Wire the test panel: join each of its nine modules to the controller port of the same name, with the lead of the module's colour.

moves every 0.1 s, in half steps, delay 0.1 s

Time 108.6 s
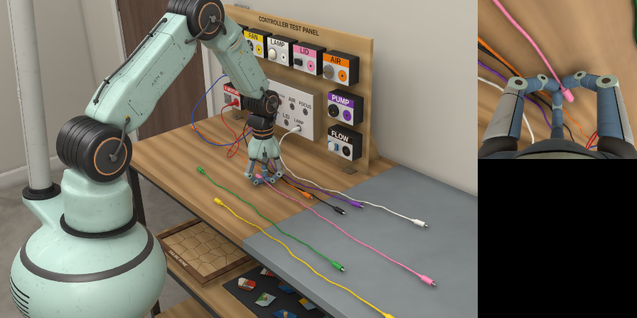C527 R506707613500600501413500550009t500495632i514508632m486508632e470575575

Rt500506495i490494494m510494494
Rt500512489i481489485m519489485
Rt500517484i476485478m523487479
Rt500515487i480487481m519490483
Rt500511492i485489488m514492489
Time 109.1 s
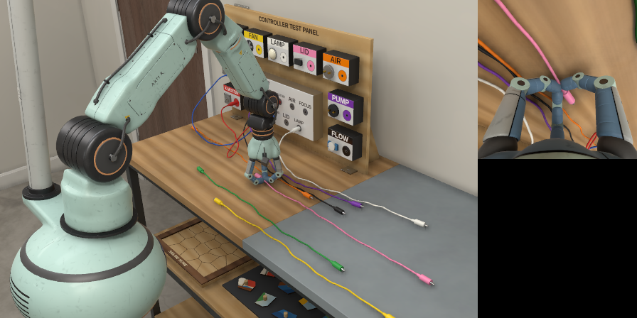C527 R505708613500600500413500550000t500499630i510508630m492505630e470575575

Ri487490489
Rt500511492
hold
Ri486490488
R500492500m515492488
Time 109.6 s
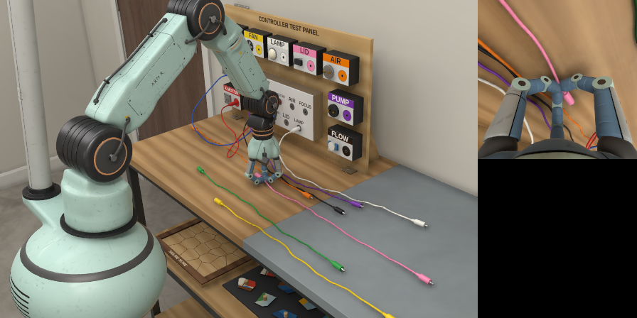C527 R505708613500600500413500550000t500500630i508507630m491505630e470575575

R500474500
R500454508502508501500
R499434523504520501500
R501424542508536500500
R500426561513552500500
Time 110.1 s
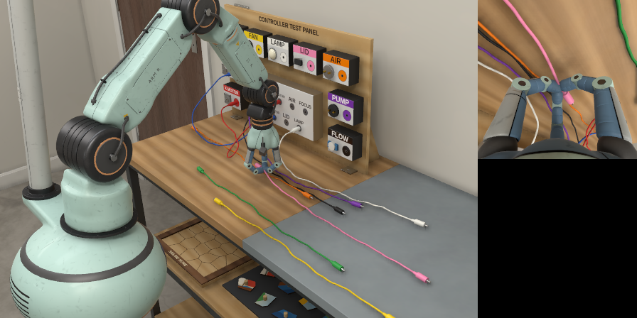C527 R505698615500600502417499556000t500500630i508507630m491505630e466570572

R501428571513562498500
R500432575514568496500t500512491i485489487m516491487
R498434579514570494500
R498436581513570492500t500514488i483488484m518490484
R499446577512570489500t500514489m518490485
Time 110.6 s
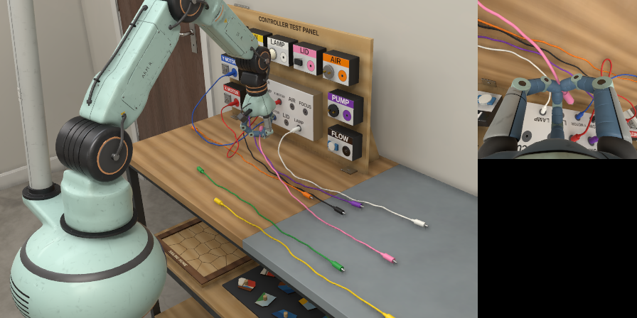C527 R506679634508599512461492592000t500500631i508507631m491505630e459563572

R499466569510568487500t500514488m519490484
R499504556508564488500t500512491i486489488m516491488
R500546540506558487500i485489487
R504574526504552489500m516491487
R512586521503542490500t500514488i483488484m518490484
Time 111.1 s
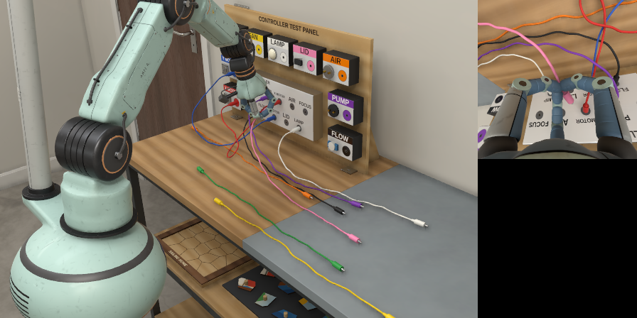C527 R506673650525596511514486598000t500500631i508507631m491505631e454568581

R519576519502530492500t500513489i484488485m517490485
R528546519t500515488i482487483m519489483
R522518515501504498500t500516485i480486480m521488480
R511506505t500513489i483488485m518490485
Rt500512490i485488487m516491487
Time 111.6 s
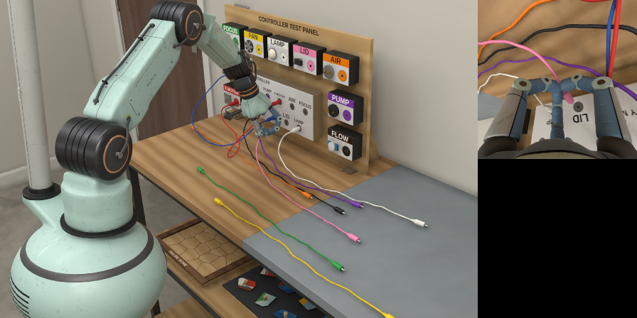C527 R512691656533594503540483590000t500500631i508507631m491505631e457583591

hold
hold
hold
hold
R509492511497498503500
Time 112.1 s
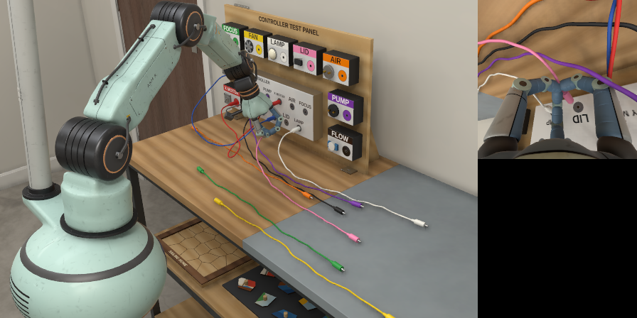C527 R512691656533594504540482590000t500500631i508507631m491505631e457583591

R516486522494494506500
R517494518
R514502509
R513502504500500500500
R511502504
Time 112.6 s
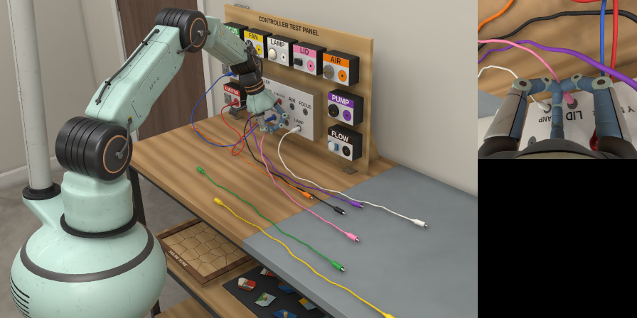C527 R515690660531595502538486592000t500500631i508507631m491505631e459587592

R510504503
R508504502
R507500504
R506498506
R507494504506506495500t500513489i484488485m517490485
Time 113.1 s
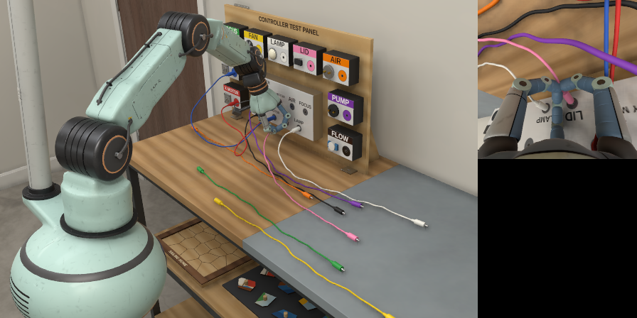C527 R517690660531595502538486592000t500500631i508507631m491505631e460590593

R507490504511512491500t500515487i482487482m519489483
R509488505516516488500t500517485i480486479m521488480
R510490507518516489500t500518484i479485478m521489478
R512492508516512490500
R512494508510508495500i478485478
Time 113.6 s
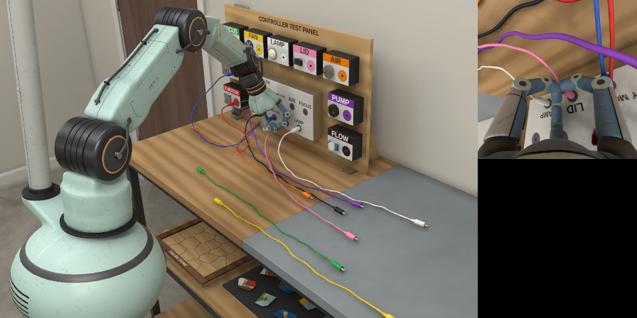C527 R518689661537593507544476586000t500500631i508507631m493502631e459586592

R510496507505506497500
hold
Rm521490478
hold
Ri479486479m521490479
R508498502t500510490i485489485m515494485
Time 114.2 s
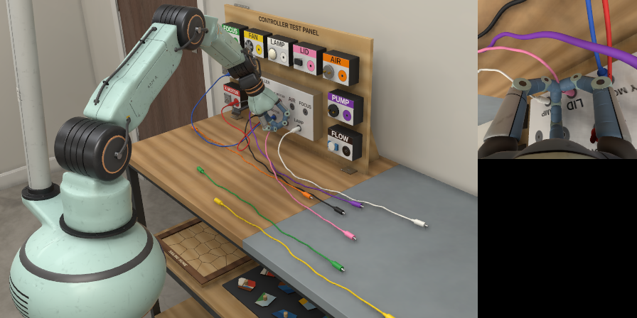C527 R519688662541591510548469582000t500500631i508506631m492501631e458585591

R506498500t500494498i497497496m503502496
R504498499t500483501i507503501m493507501
R503498499t500482502i509505502m492507502
R497496497t500482502i507507502m494507502
R493492496t500492501i505505501m497504501
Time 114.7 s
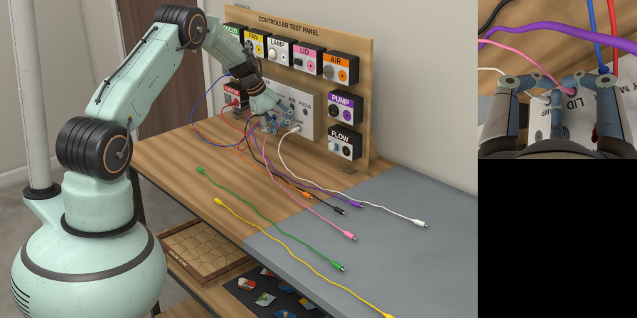C527 R520688662541591510548469582014t500486632i514507632m487506631e458585591

R487486494t500499500
R480476490500498500500t500503500
R469456484499494502500
R460434479499488504500
R457426476498476508500i499499500
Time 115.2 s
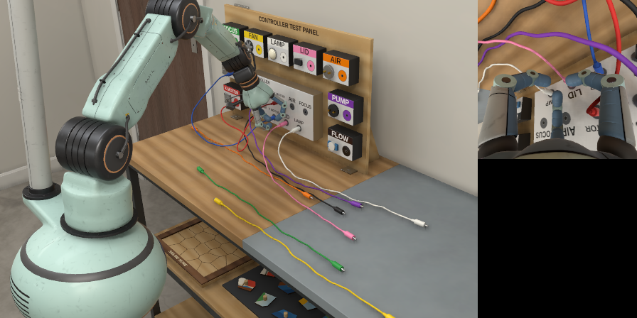C527 R515682660541591511546469583025t500480633i519512633m484510632e455578588

R457428476496462511500i498498500
R452450472493448515500
R441478469491440516500
R427504465489434515500
R418520462487430515500
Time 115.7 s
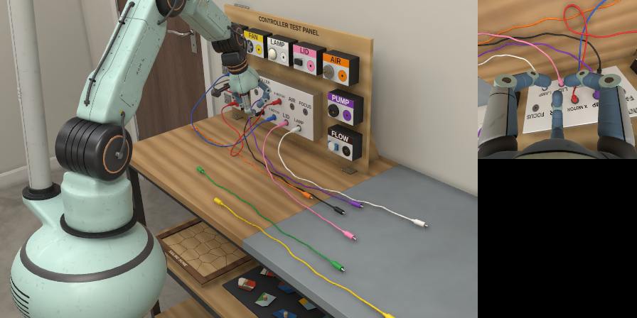C527 R499667652523595521508477597023t500481633i517510633m484510632e450561576

R414526461484428512500
R414528461482428511500
R414528461481430509500
R413528462480430504500
R413528462481432500500
